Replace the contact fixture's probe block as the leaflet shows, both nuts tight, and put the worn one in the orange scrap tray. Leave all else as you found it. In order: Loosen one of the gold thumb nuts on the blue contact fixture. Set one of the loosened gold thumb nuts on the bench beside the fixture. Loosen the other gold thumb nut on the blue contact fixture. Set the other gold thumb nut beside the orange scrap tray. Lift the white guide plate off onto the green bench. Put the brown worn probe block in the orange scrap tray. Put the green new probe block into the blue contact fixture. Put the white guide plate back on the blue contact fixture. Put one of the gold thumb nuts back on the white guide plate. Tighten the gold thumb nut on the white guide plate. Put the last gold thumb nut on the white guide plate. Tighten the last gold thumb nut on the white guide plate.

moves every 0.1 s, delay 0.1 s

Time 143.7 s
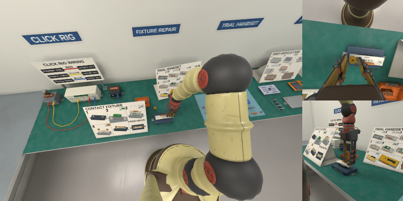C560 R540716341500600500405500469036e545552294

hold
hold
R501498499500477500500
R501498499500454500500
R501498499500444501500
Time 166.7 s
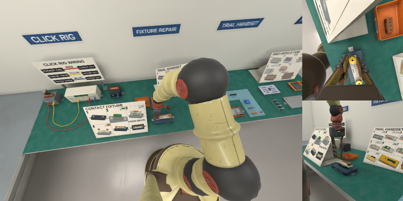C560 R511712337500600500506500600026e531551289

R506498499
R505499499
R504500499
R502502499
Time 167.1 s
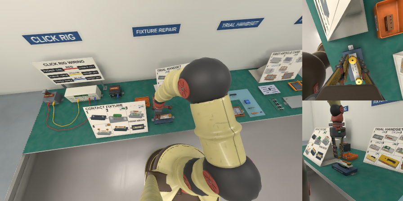C560 R513713337500600500506500600026e532551289

R501503499
R501504499
R501504499
R501503499
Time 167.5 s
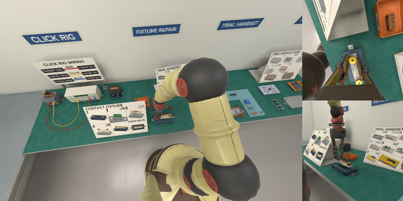C560 R513715337500600500506500600026e531552290

R501502499
R501498499
hold
hold
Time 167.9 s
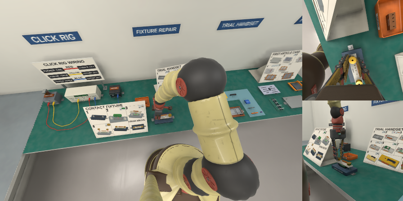C560 R513716337500600500506500600026e531553291

hold
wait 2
R501498499500523500500
R501498498500545500500
R501499498500555500500
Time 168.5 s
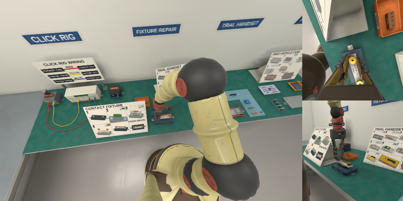C560 R513716337500600500508500600026e531553291

R501499498500556500500
R501499498500556499500
R501499498500556499500
R501499498500556499500
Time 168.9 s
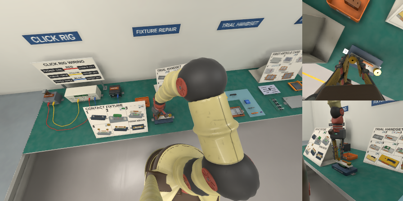C560 R513716337500600500583500556026e531553291

R501499498500556500500
R501499498500556500500
R501499498500556499500
R500499498500556499500
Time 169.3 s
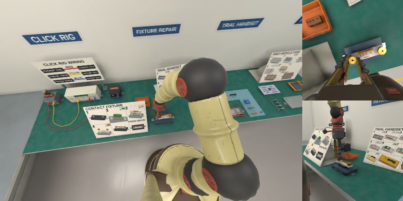C560 R513716337499600500598501478026e531553291

R500499498500554500510
R501499498500539500500
R501499498499523500500
R501498498499510500500
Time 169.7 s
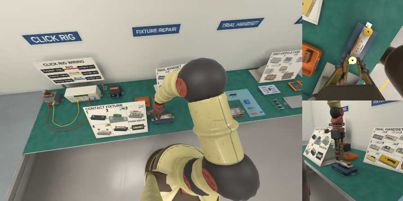C560 R513716337500600501562501422026e531553291

R500498500
hold
hold
hold
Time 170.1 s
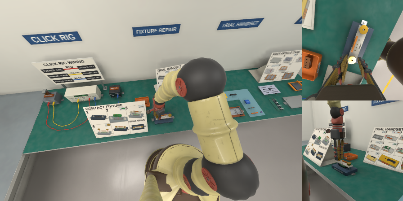C560 R513716336500600500551500414036e531553291

hold
R501498499501478500500
R502498499501457500500
R502498499500447500500
R501498500500447500500
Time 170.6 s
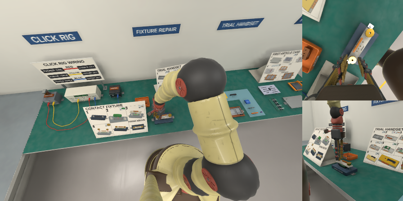C560 R513716336500600500574500433036e531553291

R501498500500447501500
R501498499500447501500
R501498499500447500500
R500499499500447500500
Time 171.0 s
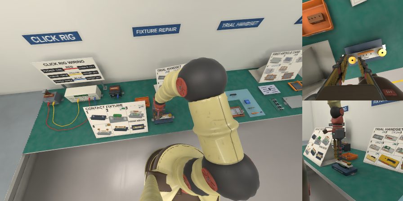C560 R514715337500600500600500504036e531553291

R500499500500447500500
R501498500500447500500
R501498499500446500500
R501498498500446500500
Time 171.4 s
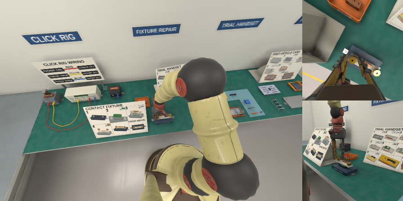C560 R513715337500600500569500573036e531553291

R500499499500447500500
R500499499500447501500
R500498499500447501500
R501498499500447500500
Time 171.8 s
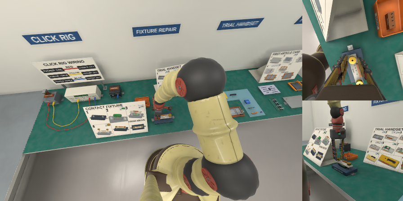C560 R513716337500600500498500600036e531553291

R501498499500447500500
R501499499500447500500
R501499499500447501500
R500498498500447501482
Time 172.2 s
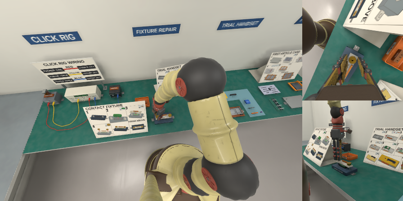C560 R513715337500600500436500577036e531553291

R500498498500447500500
R501498499500450500500
R501499499500468500500
R501498499500488501500
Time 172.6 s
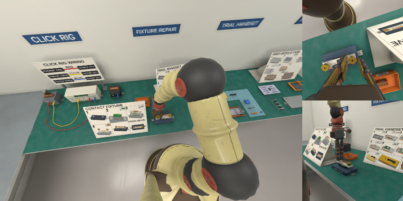C560 R513715337500600500401500511036e531553291

hold
hold
hold
hold
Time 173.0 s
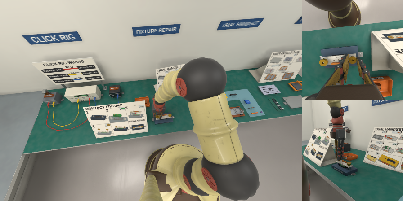C560 R513716337500600500400500491026e531553291

hold
R501498499500523500500
R501498499500546499500
R501498499500556499500
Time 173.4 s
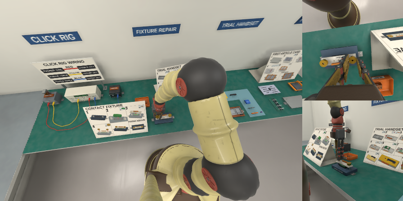C560 R513716337500600500400500494025e531553291

R501498499500557499500
R501498499500557500500
R501498499500557500500
R501498499500557499500
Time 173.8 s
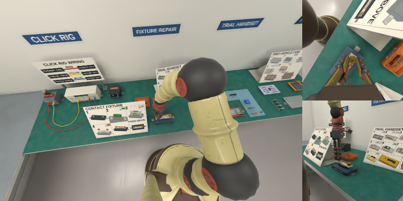C560 R513716337500600500427500568025e531553291

R501498499500558499500
R501498499500558500500
R501498499500557500500
R501498499500557500500
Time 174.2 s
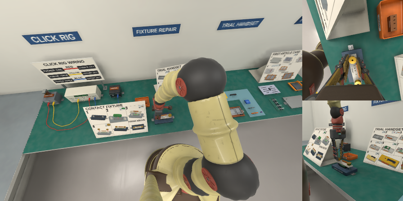C560 R513716337500600500501500600025e531553291

R501498499500557500500
R501498499500558500500
R501498499500558500500
R501498499500557500500
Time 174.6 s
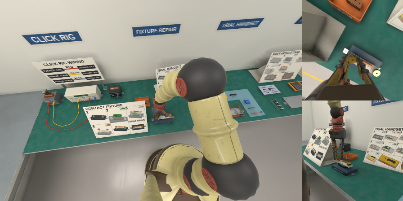C560 R514716337500600500575500567025e531553291

R501498499500557500500
R501498499500557499500
R501498499500557499500
R501498499501557499500
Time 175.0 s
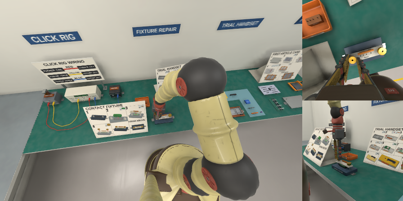C560 R513716337500600500598500479025e531553292

R501498499501555500511
R501498499500540500500
R501498499500523500500
R501498499500510499500
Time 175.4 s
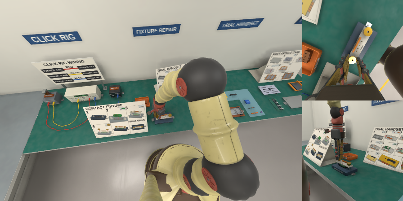C560 R513716337499600500559500419026e531553291

hold
hold
hold
hold
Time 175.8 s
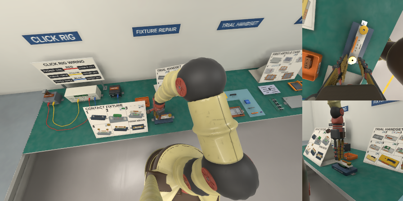C560 R513716337500600500551500414036e531553291

hold
R501499499500478501500
R501498499500456501500
R501498499500447500500
R501498499501446500500
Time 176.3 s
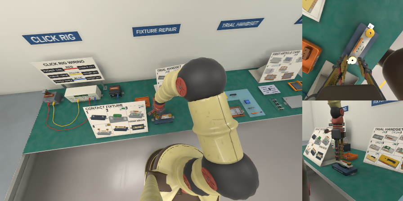C560 R513716337500600500568500426036e531553291

R501499499500446500500
R501498499500446500500
R501498500500447501500
R501498499500447501500
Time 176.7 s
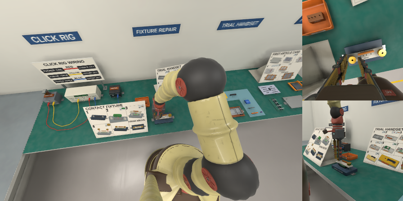C560 R513716337500600500600500505036e531553291

R501499499500446500500
R500499499500446500500
R500498499500446500500
R501498499500446500500
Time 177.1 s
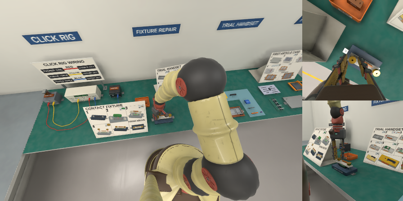C560 R513716337500600500567500574036e531553291

R501498499500446501500
R500499499500447501500
R500498499501447500500
R501498499501446500500
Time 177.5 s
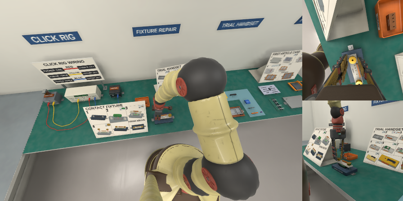C560 R513716337500600500496500600036e531553291

R501498499500446500500
R501499499500447500500
R500499499500447500500
R500498498500446501482
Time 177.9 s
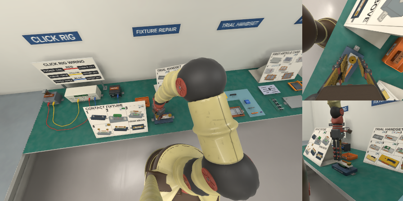C560 R513716337500600500427500568036e531553291

R500498499500446501500
R501498499500450500500
R501498499500468500500
R501498499500488500500
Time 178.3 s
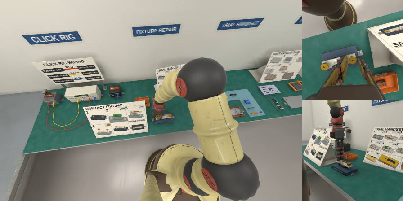C560 R513716337500600500400500498036e531553291

hold
R501499499
hold
hold
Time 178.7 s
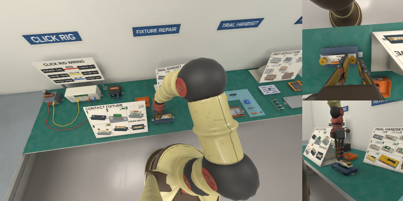C560 R513715337500600500401500488026e531553291

R501499499500521500500
R501499499500542500500
R501499499500552500500
R501499499500552500500
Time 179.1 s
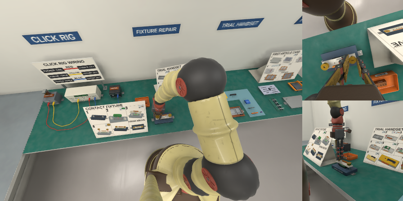C560 R513715337500600500401500517025e531553291

R501499499500552500500
R501499499500552499500
R501499499500553499500
R501499498500553500500
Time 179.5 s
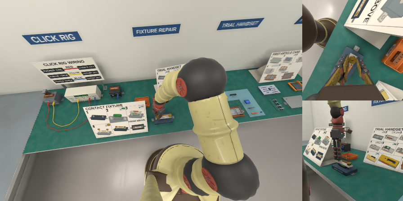C560 R513715337500600500440500580025e531553291

R501499498500552500500
R501499498500552500500
R501499498500552500500
R501499498500553500500
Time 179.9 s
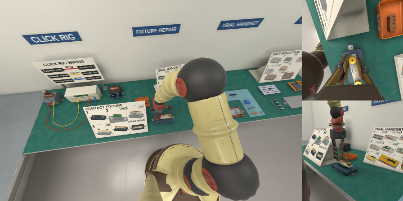C560 R513716337500600501512499599025e531553291

R501499498500553500500
R501499498500553500500
R501499498500552500500
R501499498500552500500
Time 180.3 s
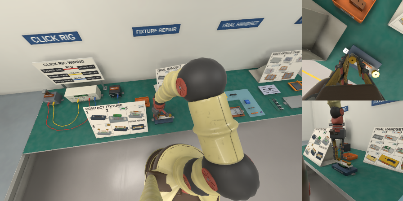C560 R513716337500600500577500563025e531553291

R501499498500552500500
R501499498500553500500
R500499498500553500500
R500499498500552500500
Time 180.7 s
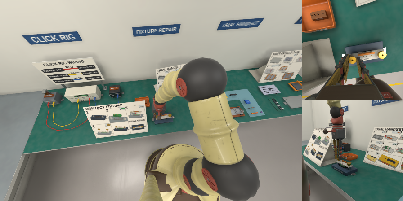C560 R513716337500600500600500503025e531553291

R500499498500552500500
R500499499500550500511
R500499499500537500500
R500499499500522500500
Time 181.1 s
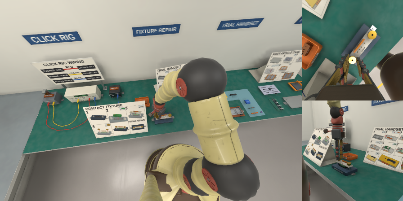C560 R513716337500600501568501427025e531553291

R500499499500509500500
hold
R501498499500500500500
hold
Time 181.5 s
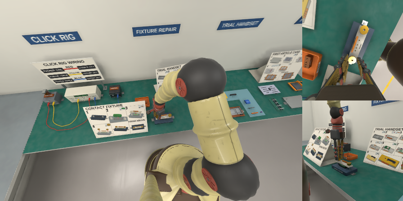C560 R513716336500600500552500415031e531553291

hold
hold
R501498500500479500500
R501498500500458500500
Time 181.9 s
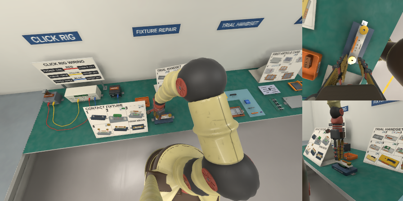C560 R513716336500600500552500415036e531553291

R501498499500448500500
R501498499500447500500
R501498499500447501500
R501499499500448501500
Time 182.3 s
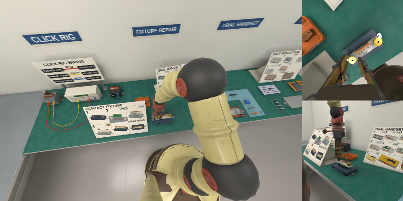C560 R514715337500600500594500466036e531553291

R501499499500448500500
R500499500500447500500
R500498500500447500500
R501498499500448500500
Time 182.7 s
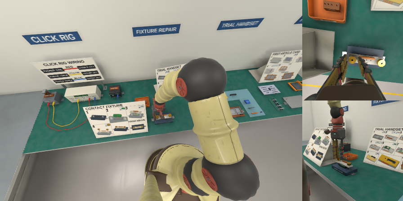C560 R513716337500600500591500541036e531553291

R501498499500448500500
R501499498500448501500
R500499499500448501500
R500498499500447500500
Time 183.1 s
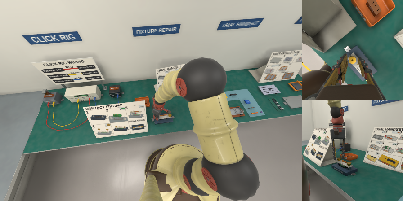C560 R513716337500600500538500592036e531553291

R500498499501447500500
R501498499501448500500
R501499498500448500500
R500498499500447501500
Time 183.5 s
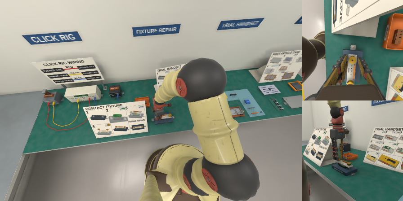C560 R513716337500600500464500593036e531553291

R500499499500447501500
R501498499500448500482
R501498498500448500500
R501498498500451500500
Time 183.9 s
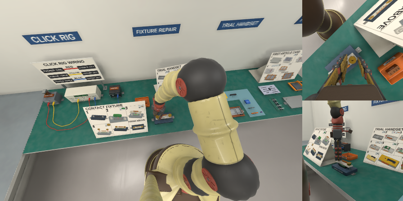C560 R513716337500600500414500550036e531553291

R501499499500469500500
R501499499500488500500
hold
hold
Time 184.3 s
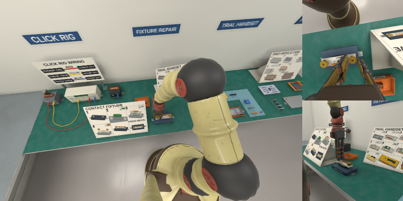C560 R513716337500600500400500497033e531553291

hold
hold
R501498499500523500500
R501498499500546500500
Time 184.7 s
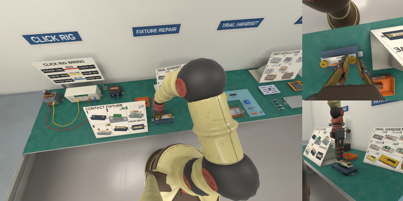C560 R513716337500600500400500496025e531553291

R501498499500556500500
R501498499500556500500
R501498499500556500500
R501498499500556499500
